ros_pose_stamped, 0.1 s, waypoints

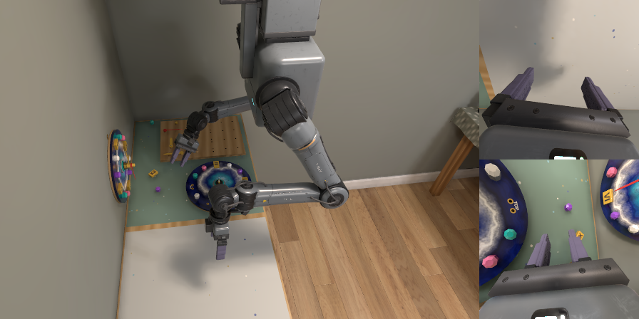R 375 -140 97, 51 38 -77, 84 -2 55, 37. L 246 348 171, 9 18 -98, -7 98 18, 94. Base. Camera 296 986 1233, -13 -69 -71, -99 15 3
right_pose: {position: {x: 0.3752, y: -0.1402, z: 0.0968}, orientation: {x: 0.631, y: 0.698, z: 0.330, w: 0.066}}
right_gripper: {position: 0.0374}
left_pose: {position: {x: 0.2456, y: 0.3483, z: 0.1709}, orientation: {x: -0.033, y: 0.994, z: 0.091, w: 0.049}}
left_gripper: {position: 0.0940}
base: {forward: 0.0000, left: 0.0000, turn_left: 0.000}

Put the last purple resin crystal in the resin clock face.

right_pose: {position: {x: 0.3938, y: -0.1231, z: 0.0937}, orientation: {x: 0.553, y: 0.786, z: 0.261, w: 0.096}}
left_pose: {position: {x: 0.2462, y: 0.3486, z: 0.1708}, orientation: {x: -0.028, y: 0.994, z: 0.087, w: 0.052}}
base: {forward: -0.0003, left: 0.0002, turn_left: 0.000}
